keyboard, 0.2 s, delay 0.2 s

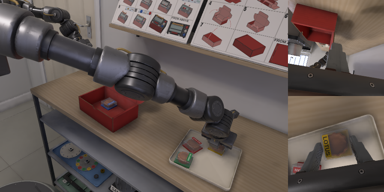R 330 585 635, 32 84 44, 81 0 -58, 58. L -246 458 1047, 57 64 -51, 66 0 75, 0. Base. Camera 1417, 4 52 85, 100 -7 0

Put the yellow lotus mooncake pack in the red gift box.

R> a16 r27 s10 x3
